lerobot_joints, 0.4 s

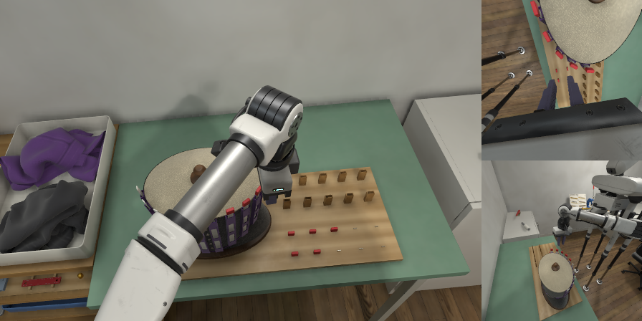R joints -83 105 76 120 73 92 47, 626 141 280, 6 2 -100, 100 7 6, 22. Torso joints 682. Base. Camera 258 189 868, 61 0 -79, -7 -100 -6
{"j1.pos": -83.1, "j2.pos": 105.0, "j3.pos": 75.8, "j4.pos": 119.8, "j5.pos": 72.7, "j6.pos": 92.5, "j7.pos": 46.6, "grip.pos": 20, "t1.pos": 681.8, "forward.pos": 0.0, "left.pos": 0.0, "turn_left.pos": 0.0}

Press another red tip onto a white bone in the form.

{"j1.pos": -71.7, "j2.pos": 103.5, "j3.pos": 83.8, "j4.pos": 122.9, "j5.pos": 77.2, "j6.pos": 87.1, "j7.pos": 36.0, "grip.pos": 20, "t1.pos": 681.8, "forward.pos": 0.0, "left.pos": 0.0, "turn_left.pos": 0.0}
